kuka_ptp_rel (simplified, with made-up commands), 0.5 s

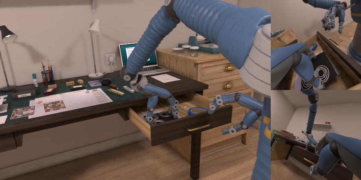R joints 88 17 26 138 -45 102 -40, 442 13 734, 54 56 -63, 63 23 74, 80, tips 27 22 198, 37 128 200, 7 128 199, -22 129 194. L joints 111 -10 -20 76 -108 69 43, 690 170 677, -5 -7 -100, 0 100 -7, 137, tips 26 6 199, 37 -152 201, 7 -163 200, -22 -154 194. Torso joints 114. Camera -235 701 1201, 88 -36 -32, -40 -91 -6

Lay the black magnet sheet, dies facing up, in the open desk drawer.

R: PTP_REL {A1 -1.29, A2 -0.61, A3 0.38, A4 -0.54, A5 -0.48, A6 0.47, A7 -2.21}
R: GRIP(79.9)
L: PTP_REL {A1 -0.48, A2 -0.03, A3 -0.07, A4 -0.55, A5 -0.18, A6 0.12, A7 0.38}
L: GRIP(122.5)
